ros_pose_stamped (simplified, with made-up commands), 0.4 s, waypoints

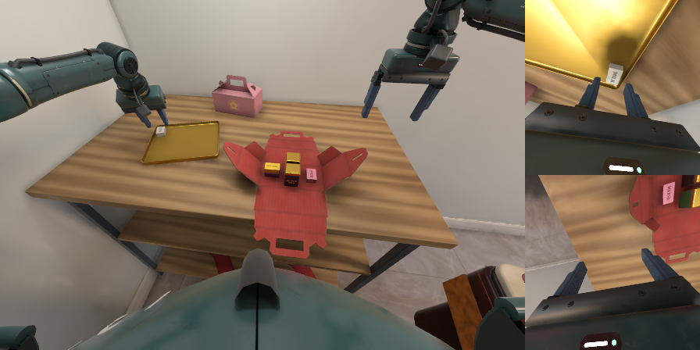R 509 -303 962, 0 -1 -100, 15 99 -1, 98. L 670 332 851, 33 8 -94, -25 97 -1, 43. Base. Head -1 46. Camera 110 -2 1178, 69 -1 -72, -2 -100 0
right_pose: {position: {x: 0.5086, y: -0.3031, z: 0.9624}, orientation: {x: 0.077, y: 0.997, z: -0.003, w: 0.002}}
right_gripper: {position: 0.0982}
left_pose: {position: {x: 0.6700, y: 0.3320, z: 0.8512}, orientation: {x: -0.125, y: 0.977, z: 0.018, w: 0.174}}
left_gripper: {position: 0.0425}
base: {forward: 0.0000, left: 0.0000, turn_left: 0.000}
head: {pan: -0.019, tilt: 0.805}

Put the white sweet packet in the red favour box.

right_pose: {position: {x: 0.5088, y: -0.3030, z: 0.9624}, orientation: {x: 0.077, y: 0.997, z: -0.003, w: 0.002}}
left_pose: {position: {x: 0.6701, y: 0.3332, z: 0.8296}, orientation: {x: -0.122, y: 0.977, z: 0.017, w: 0.174}}
base: {forward: 0.0001, left: 0.0000, turn_left: 0.000}
